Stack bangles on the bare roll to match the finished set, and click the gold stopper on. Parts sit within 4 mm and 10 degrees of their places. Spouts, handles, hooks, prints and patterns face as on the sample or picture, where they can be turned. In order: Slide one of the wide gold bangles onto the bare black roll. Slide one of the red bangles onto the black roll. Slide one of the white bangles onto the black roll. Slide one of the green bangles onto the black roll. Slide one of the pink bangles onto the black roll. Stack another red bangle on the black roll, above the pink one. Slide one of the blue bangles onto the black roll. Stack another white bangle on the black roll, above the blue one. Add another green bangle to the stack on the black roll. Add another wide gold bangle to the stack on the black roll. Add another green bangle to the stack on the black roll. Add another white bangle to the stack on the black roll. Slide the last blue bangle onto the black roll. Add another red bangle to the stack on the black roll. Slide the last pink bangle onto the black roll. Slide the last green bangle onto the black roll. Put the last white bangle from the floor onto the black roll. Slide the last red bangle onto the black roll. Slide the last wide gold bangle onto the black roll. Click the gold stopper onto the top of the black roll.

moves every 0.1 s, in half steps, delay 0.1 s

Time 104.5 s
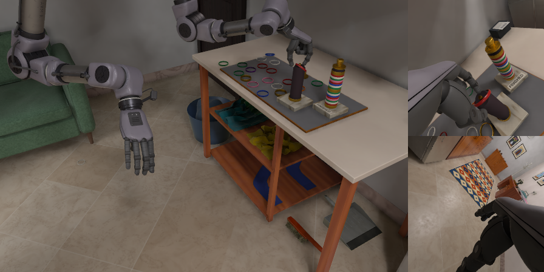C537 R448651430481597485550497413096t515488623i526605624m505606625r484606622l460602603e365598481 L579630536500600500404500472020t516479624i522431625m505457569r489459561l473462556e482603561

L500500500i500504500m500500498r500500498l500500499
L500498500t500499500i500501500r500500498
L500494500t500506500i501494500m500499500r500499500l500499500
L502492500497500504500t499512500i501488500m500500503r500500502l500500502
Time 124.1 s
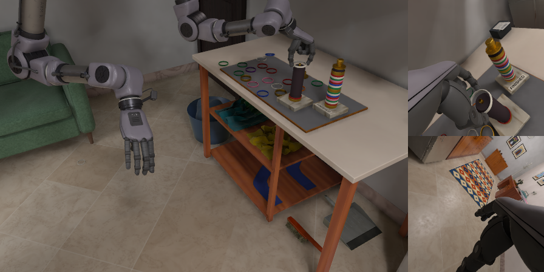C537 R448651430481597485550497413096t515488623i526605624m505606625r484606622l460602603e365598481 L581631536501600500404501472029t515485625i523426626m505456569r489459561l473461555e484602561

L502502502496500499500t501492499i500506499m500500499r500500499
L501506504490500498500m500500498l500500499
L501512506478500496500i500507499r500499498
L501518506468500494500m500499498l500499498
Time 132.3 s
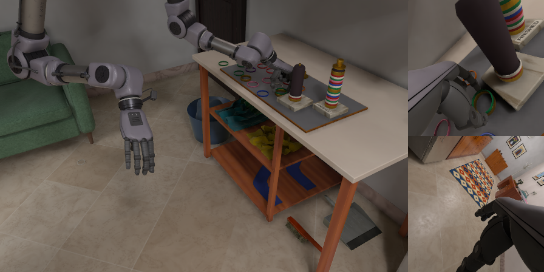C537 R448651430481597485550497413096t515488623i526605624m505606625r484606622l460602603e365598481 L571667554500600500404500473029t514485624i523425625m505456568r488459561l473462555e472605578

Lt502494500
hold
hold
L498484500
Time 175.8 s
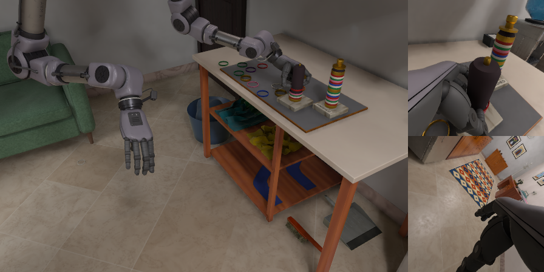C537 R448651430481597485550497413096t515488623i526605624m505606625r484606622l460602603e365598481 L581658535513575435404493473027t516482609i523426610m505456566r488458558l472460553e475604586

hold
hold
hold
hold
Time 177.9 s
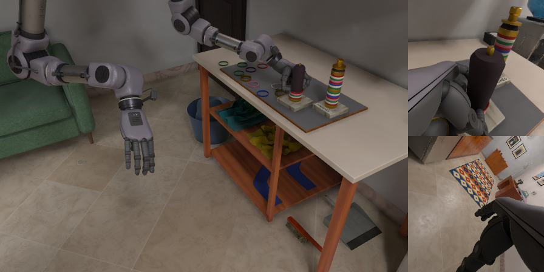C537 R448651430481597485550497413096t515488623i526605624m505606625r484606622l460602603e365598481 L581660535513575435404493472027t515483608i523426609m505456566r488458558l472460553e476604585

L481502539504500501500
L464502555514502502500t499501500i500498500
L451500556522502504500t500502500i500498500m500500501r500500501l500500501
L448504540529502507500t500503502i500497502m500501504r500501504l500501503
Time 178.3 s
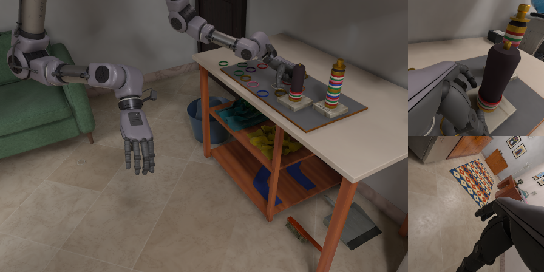C537 R448651430481597485550497413096t515488623i526605624m505606625r484606622l460602603e365598481 L576661543512579440404493472029t515484608i524424610m505456566r488458559l472460553e472603591

L447508525535502508500t500502502i500497502m500500506r500501505l500501504
L451510516537502507500m500500506r500501505l500501504
L451510516537502507500m500500504r500501504l500501504
L451512516537502507500m500500503
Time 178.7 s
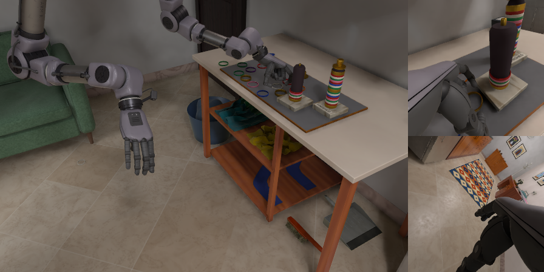C537 R448651430481597485550497413096t515488623i526605624m505606625r484606622l460602603e365598481 L565663550507592462404496472033t515486610i524421611m505456572r489459564l473462557e464603593

L453514514535502506500
L457516513535500506500m500500501
L461518511535500508500
L475518506529500507500
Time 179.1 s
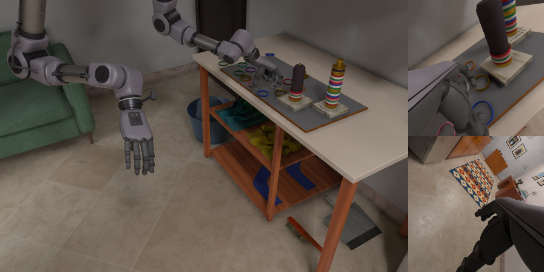C537 R448651430481597485550497413096t515488623i526605624m505606625r484606622l460602603e365598481 L555666554503599487404499471033t515486610i524421611m505456574r489460566l473462559e456605587

L485518503522502504500
L494512501512500502500
hold
L500500500500500500500
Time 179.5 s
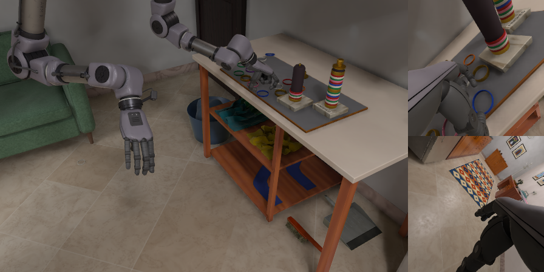C537 R448651430481597485550497413096t515488623i526605624m505606625r484606622l460602603e365598481 L552669555500600500404500472033t515486610i524421611m505456574r489460566l473462559e455605581

hold
L500502500
L502512500
L502524502
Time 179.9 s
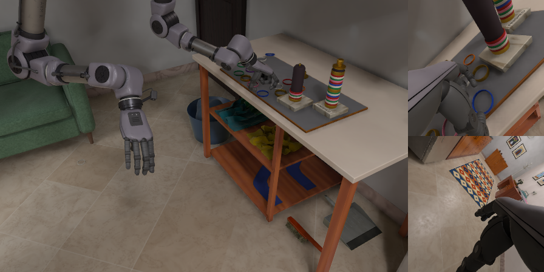C537 R448651430481597485550497413096t515488623i526605624m505606625r484606622l460602603e365598481 L552669555500600500404500472033t515486610i524421611m505456574r489460566l473462559e455605581

L502526502
L500520500
hold
L500506500
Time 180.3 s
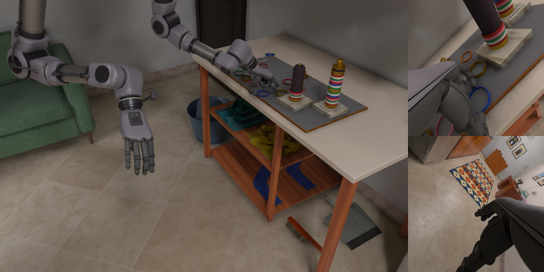C537 R448651430481597485550497413096t515488623i526605624m505606625r484606622l460602603e365598481 L552673556500600500404500472033t515486610i524422611m505456574r489460566l473462559e456605581

Lt500499500
hold
Lt500497499i500502499
L500504500t500494499i499505499
hold
Lt500496499
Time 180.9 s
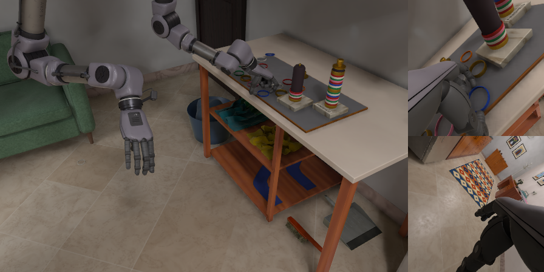C537 R448651430481597485550497413096t515488623i526605624m505606625r484606622l460602603e365598481 L552674556500600500404500472029t515484609i524424610m505456574r489460566l473462559e456605581

L498502500t501499500i500501500
Lt501498500m500500497r500500497l500500498
Lt501496499i500504499
Lm500500497r500500497l500500497
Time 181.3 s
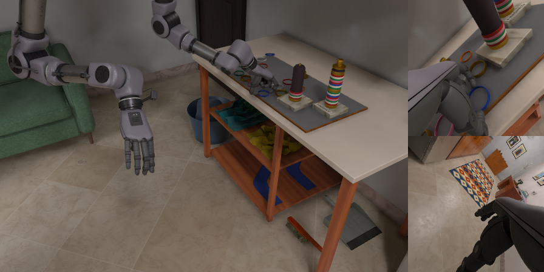C537 R448651430481597485550497413096t515488623i526605624m505606625r484606622l460602603e365598481 L552674556500600500404500472029t515483609i524424610m505456573r489460564l473462558e456605581

Li500505499m500500497r500500497
hold
Lm500500497r500499498l500499498
hold
L498498500
L498482500500502500500
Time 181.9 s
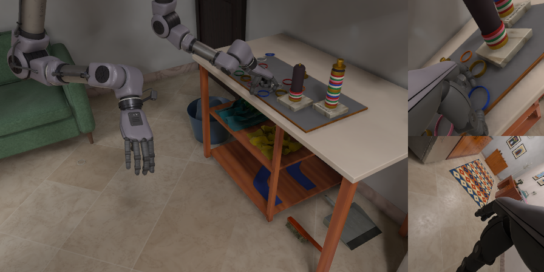C537 R448651430481597485550497413096t515488623i526605624m505606625r484606622l460602603e365598481 L552674556500600500404500472028t515483608i524424610m505456568r488459560l473461555e456605581

L500460500
L504432499
L507412497
L511398494
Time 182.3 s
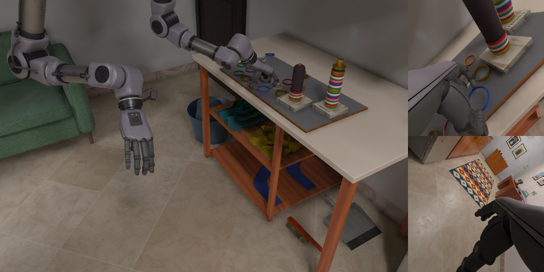C537 R448651430481597485550497413096t515488623i526605624m505606625r484606622l460602603e365598481 L552666555500600500404500473027t515483608i523425610m505456568r488459560l473461555e454605582

L518398489
L532404479
L544408471
L553414463
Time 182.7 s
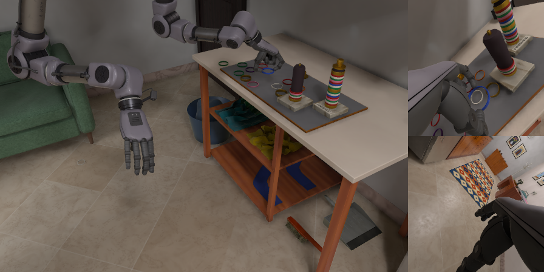C537 R448651430481597485550497413096t515488623i526605624m505606625r484606622l460602603e365598481 L556645553500600500404500473027t515483608i523425610m505456568r488459560l473461555e458605580

L558428459
L571452452
L578478447
L571496452
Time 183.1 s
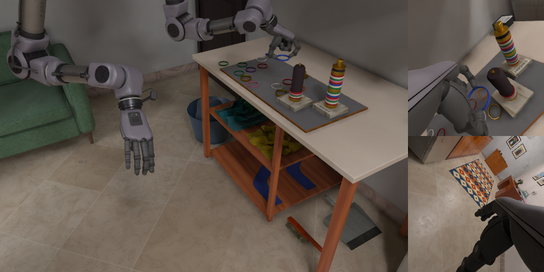C537 R448651430481597485550497413096t515488623i526605624m505606625r484606622l460602603e365598481 L569630544500600500404500473027t515483608i523425610m505456568r488459560l473461555e473605569

L558504459
L532516479
L509524494
L498520500
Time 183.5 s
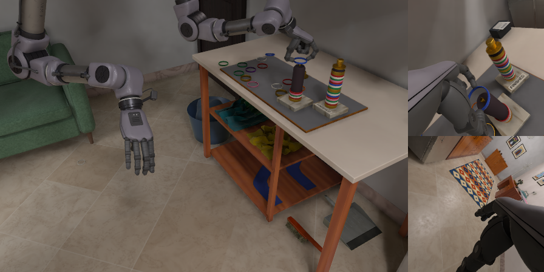C537 R448651429481597485550497413096t515488623i526605624m505606625r484606622l460602603e365598481 L581630536500600500404500473027t515483608i523425610m505456568r488459560l473461555e484602561

L498508500
hold
hold
L499504504494498499500t500496500r500500499
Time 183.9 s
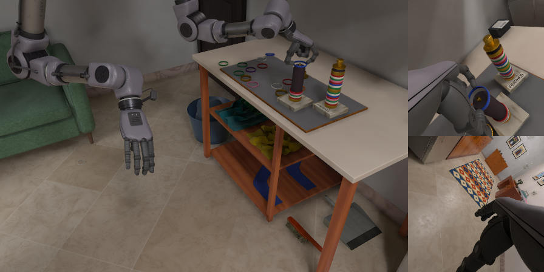C537 R448651430481597485550497413096t515488623i526605624m505606625r484606622l460602603e365598481 L581633536500600500404500473027t515483608i523425610m505456568r488459560l473461555e484602561

L499510504486498498500i500505498m500500499l500500499
L499516504476500496500r500499499
L501520504469500492500t500495499m500500498r500499499
L499520504463500491500i500504499l500499499
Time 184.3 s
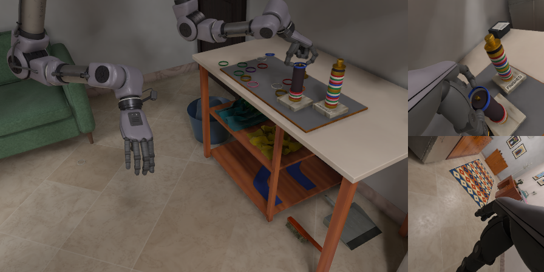C537 R448651429481597485550497413096t515488623i526605624m505606625r484606622l460602603e365598481 L581635536502600491404499472027t515483609i523425609m505456567r488459559l473461554e482603566

L499520504461498493500t500495499
L499520504461498493500
L500518502463498493500
L500518502463500493500
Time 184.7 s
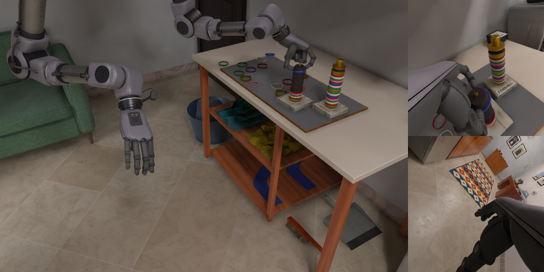C537 R448651430481597485550497413096t515488623i526605624m505606625r484606622l460602603e365598481 L581639536507593464404496472026t514482609i523426609m505456565r488458559l472460553e479604578

L500520502463498493500
L500532502465498494500
L500546500470498495500
L500550500483498495500
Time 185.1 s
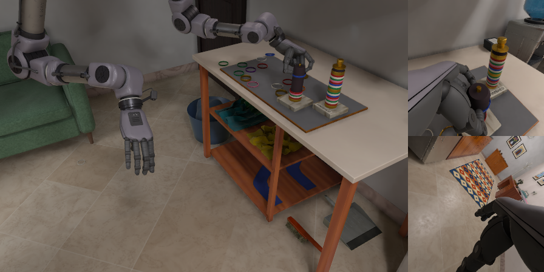C537 R448651430481597485550497413096t515488623i526605624m505606625r484606622l460602603e365598481 L581644535511580441404493472026t514482609i523426609m505456565r488458559l472460553e476603588

L500548500
L500548500
L502548500
L500536500
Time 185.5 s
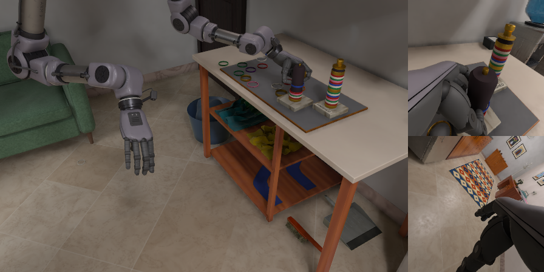C537 R448651430481597485550497413096t515488623i526605624m505606625r484606622l460602603e365598481 L581654535513575435404493472026t514482609i523426609m505456565r488458559l472460553e475604587

L500520500
L500508500
hold
L500504500
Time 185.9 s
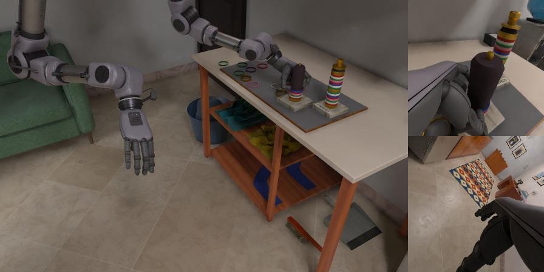C537 R448651430481597485550497413096t515488623i526605624m505606625r484606622l460602603e365598481 L581658535514575435404493472027t515483609i523426609m505456565r488458559l472460553e475604586

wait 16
L500500500
hold
hold
hold
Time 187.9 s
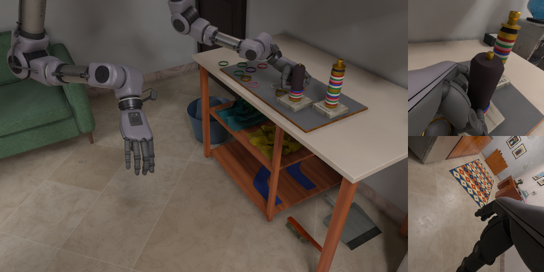C537 R448651430481597485550497413096t515488623i526605624m505606625r484606622l460602603e365598481 L581658535513575435404493472027t515483609i523426609m505456565r488458559l472460553e475604586

hold
L500500500
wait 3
L500504500t501497500i500503500
L500506502500502502500t500499500i500501500
L493502519t500501500i500499500
L485500540502500500500
L477502563512500502500t499501500i500498500
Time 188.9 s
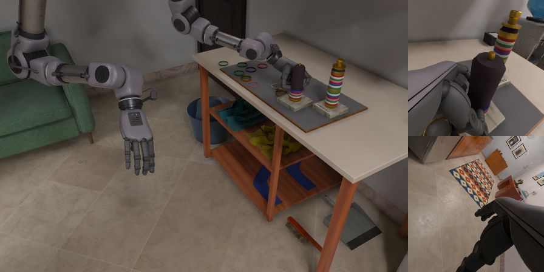C537 R448651429481597485550497413096t515488623i526605624m505606625r484606622l460602603e365598481 L581658536512575435404492473027t515483609i523426610m505456565r488458559l472460553e475604587

L473502572524502504500t500504501i500496502m500500504r500501503l500501503
L478506565532502506500t500503502m500500506r500501505l500501504
L483510552533502506500m500500506r500501505l500501504
L484514546537502507500m500500505r500501504l500501504
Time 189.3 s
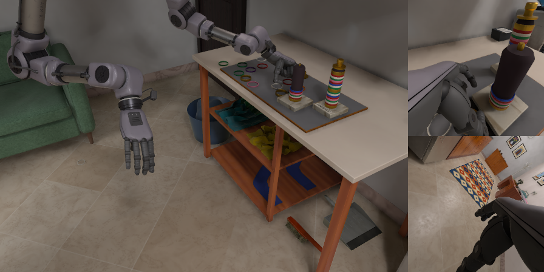C537 R448651430481597485550497413096t515488623i526605624m505606625r484606622l460602603e365598481 L576660550510584447404494472032t515486610i524422611m505456569r488459561l473461555e472602597

L484514544537502507500r500501503
L486514542537502507500m500500502
L487516540535500506500
L487520538537500507500
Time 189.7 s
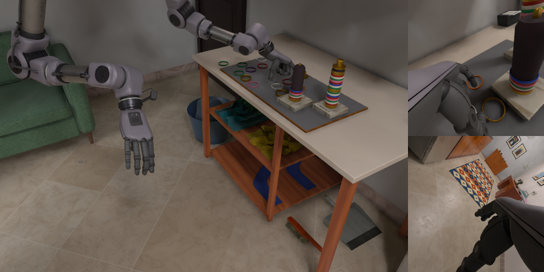C537 R448651430481597485550497413096t515488623i526605624m505606625r484606622l460602603e365598481 L572663561505595471404497472032t515486611i524421611m505456573r489460566l473462559e471602598

L489522530535500506500
L492522521530500505500
L494520511522500504500
L497512506
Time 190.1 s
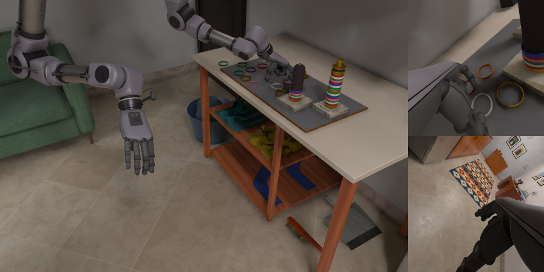C537 R448651430481597485550497413096t515488623i526605624m505606625r484606622l460602603e365598481 L570667569501600495404500472032t515486611i524421611m505456574r489460566l473462559e471603593

L500504502504500501500
hold
hold
L500512500
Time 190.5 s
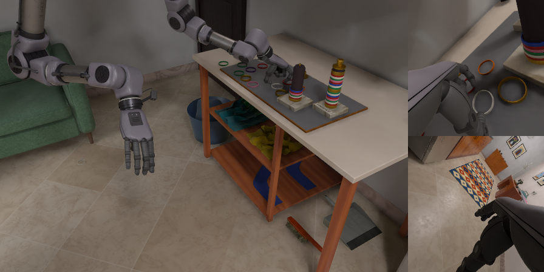C537 R448651430481597485550497413096t515488623i526605624m505606625r484606622l460602603e365598481 L570669570500600500404500472032t515486611i524421611m505456574r489460566l473462559e471603592

L500522502
L500524502
L502518500500502500500
L500512500
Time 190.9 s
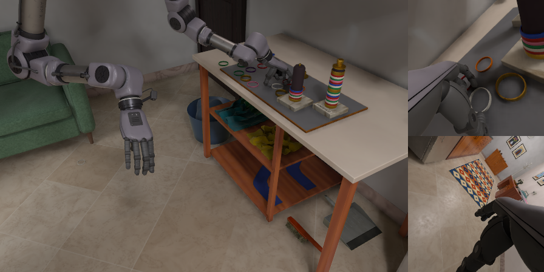C537 R448651430481597485550497413096t515488623i526605624m505606625r484606622l460602603e365598481 L570673570500600500404500472032t515486611i524421611m505456574r489460566l473462559e471603591

L500504500500500500500
Lt501499500
hold
Lt501498498i500502498
L500504500t501495498i500505498
L500506500
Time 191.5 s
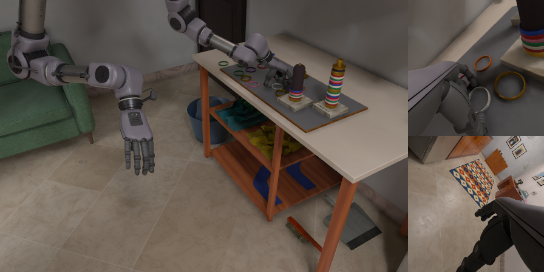C537 R448651430481597485550497413096t515488623i526605624m505606625r484606622l460602603e365598481 L570673570500600500404500473032t515486610i524422611m505456574r489460566l473462559e472603590

Lt500498500i500501500
L500504500t500498500i500502499r500500499
Li500503499m500500497r500500497l500500498
Lt500497500
Lm500500497r500500497l500500497
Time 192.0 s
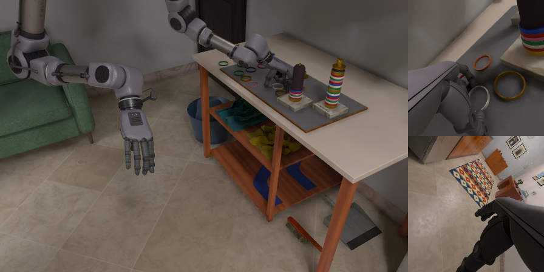C537 R448651430481597485550497413096t515488623i526605624m505606625r484606622l460602603e365598481 L570674570500600500404500473029t515484608i524424609m505456572r489460564l473462558e472603590

L498500500m500500497r500500497
L498484500
L501462496m500500497r500499498l500499498
L507440485t501496499i500504500
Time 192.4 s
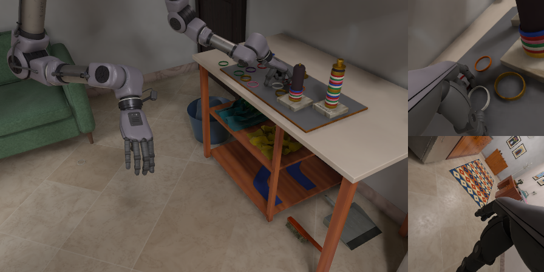C537 R448651430481597485550497413096t515488623i526605624m505606625r484606622l460602603e365598481 L570672570500600500404500472028t515484609i524424609m505456569r489460561l473462556e471604590

L511424470
L516416458
L516414456
L516412456
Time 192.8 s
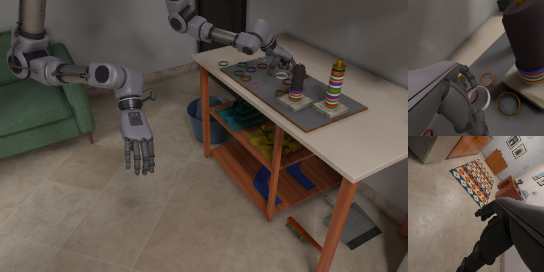C537 R448651430481597485550497413096t515488623i526605624m505606625r484606622l460602603e365598481 L572656563500600500404500472028t516483608i523425610m505456567r488459560l473461554e472604589

L514412454
L517414452
L518420446
L522438435
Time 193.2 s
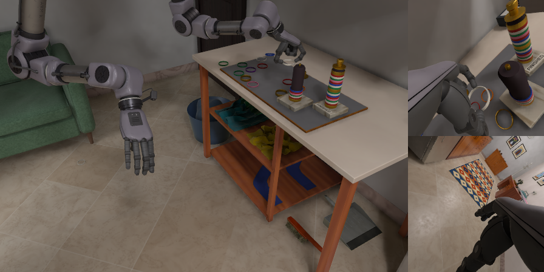C537 R448651430481597485550497413096t515488623i526605624m505606625r484606622l460602603e365598481 L575637553501600500404501472028t516483608i523425610m505456567r488459560l473461554e477604582

L525456425
L525478427
L521498441
L510514467
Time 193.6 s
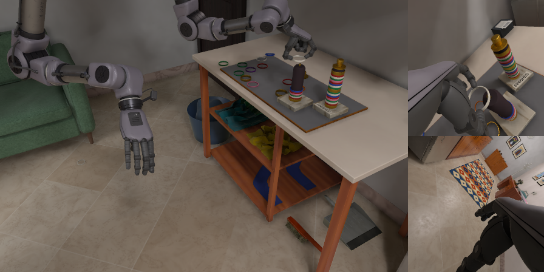C537 R448651429481597485550497413096t515488623i526605624m505606625r484606622l460602603e365598481 L580630539500600500404500472028t516483608i523425610m505456567r488459560l473461554e483603565

L502522488
L498518500
L500508502
hold
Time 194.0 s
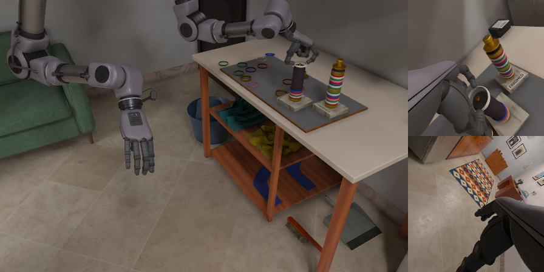C537 R448651430481597485550497413096t515488623i526605624m505606625r484606622l460602603e365598481 L581633536500600500404500473028t516483608i523425610m505456567r488459560l473461554e484602561

hold
L500506502494500499500
L499512504488500498500
L499516506476500496500
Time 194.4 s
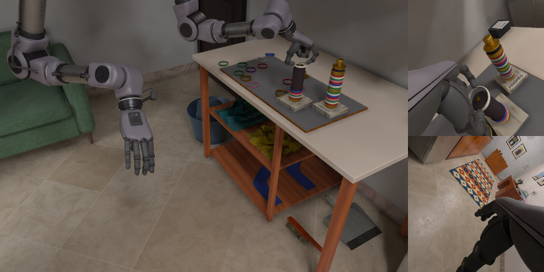C537 R448651429481597485550497413096t515488623i526605624m505606625r484606622l460602603e365598481 L581634536501600498404500473028t516483608i523425610m505456567r488459560l473461554e483603562

L499518504467498494500
L499520504463498493500
L499520504461500493500
L500518502461500493500
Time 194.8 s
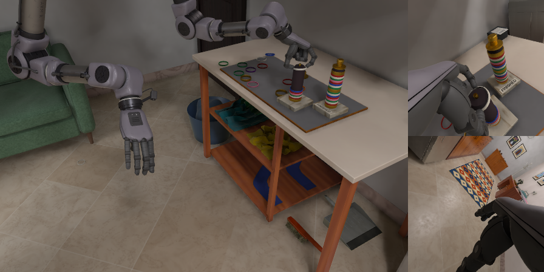C537 R448651430481597485550497413096t515488623i526605624m505606625r484606622l460602603e365598481 L581638536505597475404497472028t516483608i523425610m505456567r488459560l473461554e481604571

L500520502461498493500
L500518502463498493500
L500520502463498493500
L500532502467498494500t500496500i500503500
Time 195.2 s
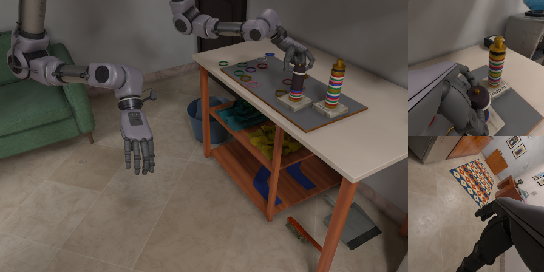C537 R448651430481597485550497413096t515488623i526605624m505606625r484606622l460602603e365598481 L581641535510586449404494472026t516483608i523427609m505456566r488459560l473461554e477604584

L500544500472498495500
L500546500482498497500t500495500
L500546500
L500548500i500502499
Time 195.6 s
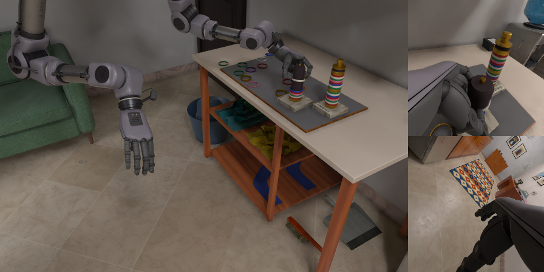C537 R448651430481597485550497413096t515488623i526605624m505606625r484606622l460602603e365598481 L581649535512575435404492472026t516483609i523428610m505456567r488459560l473461554e475603589

L500544498
L500532500
L500520500
L500510500
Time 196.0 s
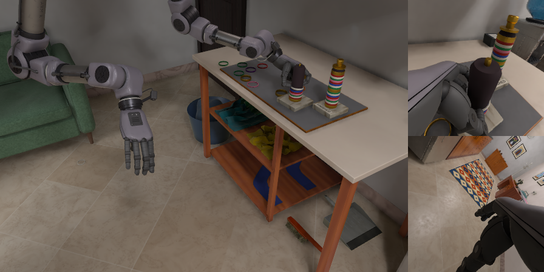C537 R448651430481597485550497413096t515488623i526605624m505606625r484606622l460602603e365598481 L581657535513575435404492472025t515482609i523428609m505456567r488459560l473461554e475604587

hold
hold
L498508500t500498500i500500501
L497508504t500499500i500500501
